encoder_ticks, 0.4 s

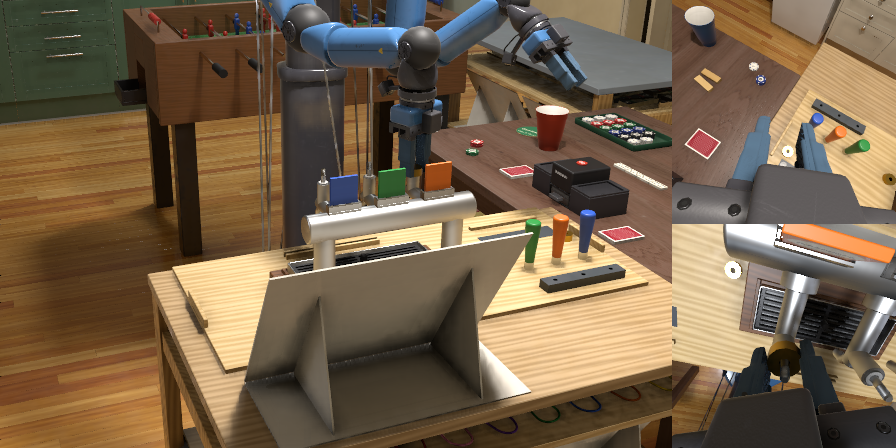R joints -30 44 56 0 -100 -7, 598 87 247, 0 0 -100, 60 -80 0, 31. L joints 44 -12 139 7 -78 -7, 392 479 341, 63 44 -64, 57 -82 0, 28. Torso joints 840. Base. Camera 2126 -322 838, -90 15 -41, 17 99 1
1703,2553,2684,2049,907,1972,31,2547,1917,3633,2127,1158,1966,28,840,0,0,2048

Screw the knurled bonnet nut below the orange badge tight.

1703,2551,2690,2049,904,2160,0,2548,1915,3634,2128,1158,1966,28,840,0,0,2048
